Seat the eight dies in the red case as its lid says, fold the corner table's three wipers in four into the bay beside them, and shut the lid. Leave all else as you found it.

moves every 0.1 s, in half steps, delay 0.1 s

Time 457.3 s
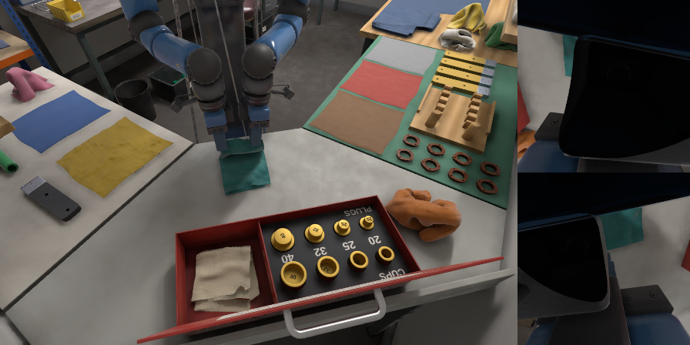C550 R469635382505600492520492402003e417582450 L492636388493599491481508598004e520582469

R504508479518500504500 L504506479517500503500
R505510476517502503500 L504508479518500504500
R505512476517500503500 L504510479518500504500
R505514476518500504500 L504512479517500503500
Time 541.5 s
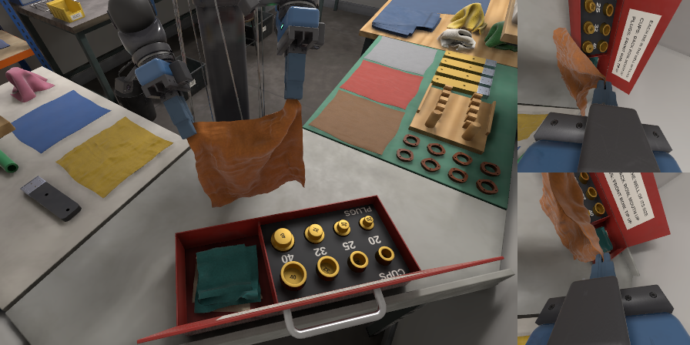C550 R463584342539570439490438422002e416581445 L510572350495574433514434426002e518580449

R476466490495482524500 L500512500
R479470490497484523500 L500512500503500503500
R483476491497488517500 L497512500
R489484494497492511500 L499510499500502503500
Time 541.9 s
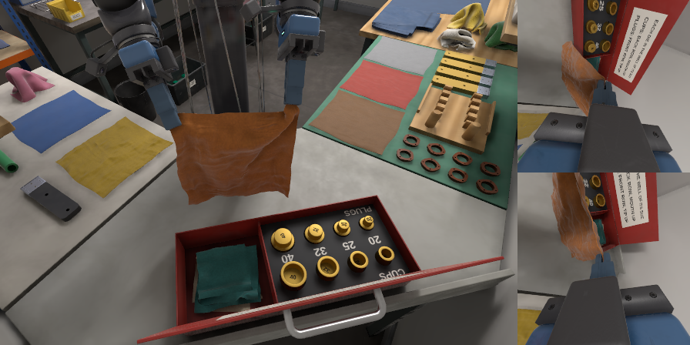C550 R458577339534574442510436424002e418579437 L510575349493575434515435425002e518581450

R494492497500496506500
R499496501
L500500503
hold
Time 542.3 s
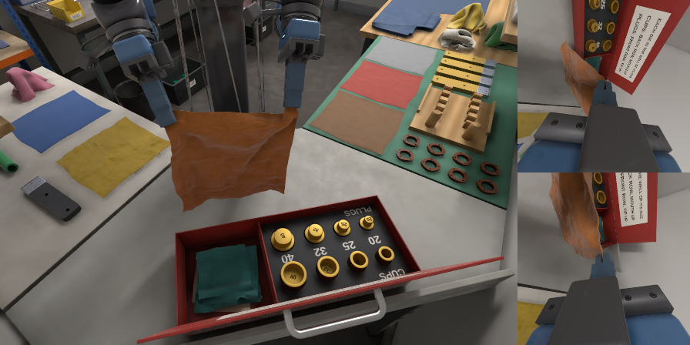C550 R456576339533575443515436425002e419579434 L510576349491575434515435425002e519581451

hold
hold
hold
R500500500
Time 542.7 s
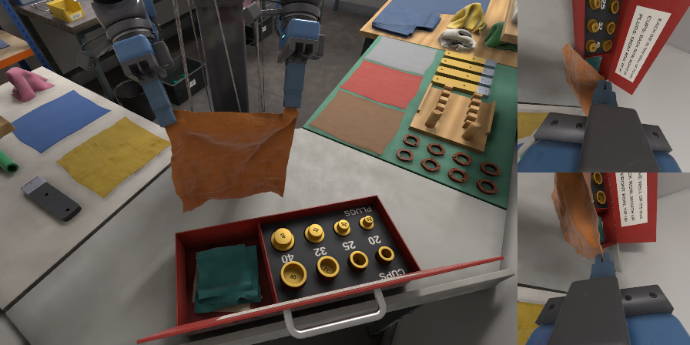C550 R457576339533575443515436425002e419579434 L510576350492575434515435425002e519581452

hold
L500498500
hold
hold
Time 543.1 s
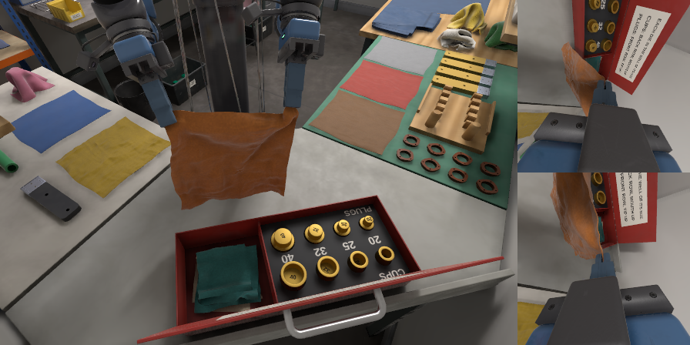C550 R457576339533575443515436425002e419579434 L510576349492575434515435425002e519581451

hold
hold
hold
R497502500 L504502501503500500500
R494504500503498500500 L507504501504500501500
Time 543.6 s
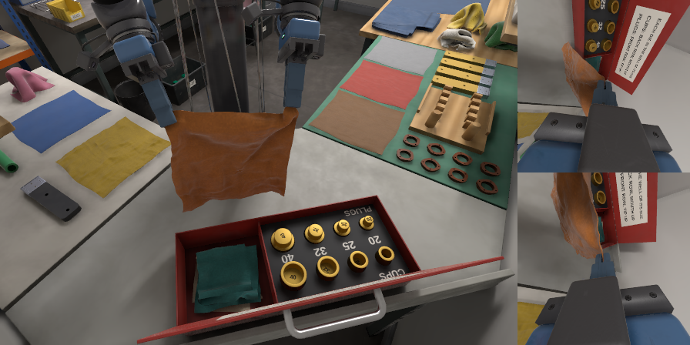C550 R456576339533575443515436425002e419579434 L510576350492575434515436425002e519581451

R493506499504498501500 L507506501504500501500
R493504499504500501500 L506506500
R494502500 L504502501503498500500
R497500500501500501500 L501500501
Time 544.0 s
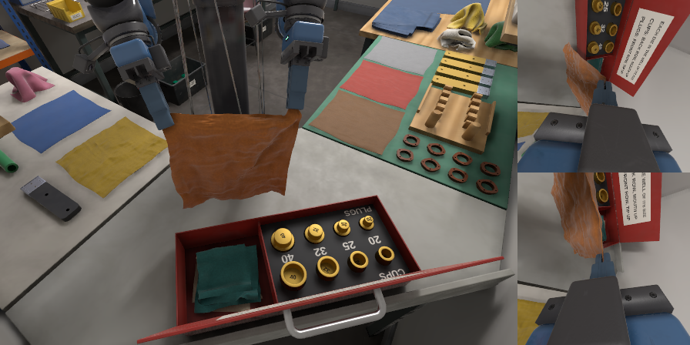C550 R455577339533577445515438423002e418578434 L512577350491577436515438423002e519581451

L499500501500500500500
hold
L501500501
hold
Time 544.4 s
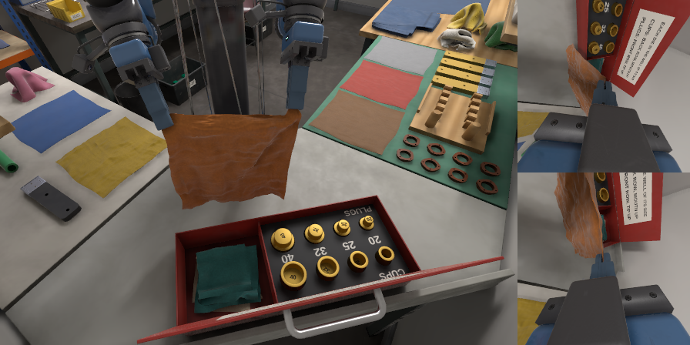C550 R455577339532577445516439423002e418578433 L512577350491577437515438423002e519581450

hold
hold
hold
hold
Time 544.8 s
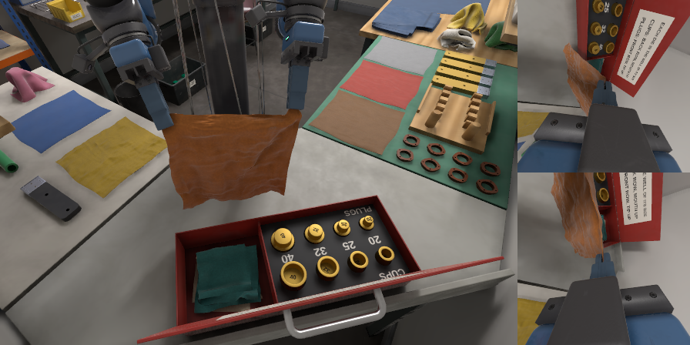C550 R455577338532577445516439423002e418578433 L512577350491577437515438423002e519581450

hold
hold
hold
hold
